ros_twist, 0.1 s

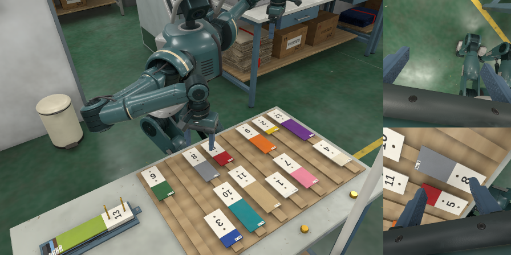R 262 -389 921, 0 -1 -100, -99 -16 0, 66. L 273 359 1014, 1 1 -100, 1 -100 -1, 110. Base. Camera 609 -1002 1570, -40 66 -63, 88 48 -6

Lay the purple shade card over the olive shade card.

right_twist: {linear: {x: 0.112, y: 0.260, z: -0.007}, angular: {x: 0.01, y: 0.00, z: 0.55}}
right_gripper: {position: 0.066}
left_twist: {linear: {x: 0.000, y: 0.000, z: 0.000}, angular: {x: 0.00, y: 0.00, z: 0.00}}
left_gripper: {position: 0.110}
cmd_vel: {linear: {x: 0.000, y: 0.000}, angular: {z: 0.00}}
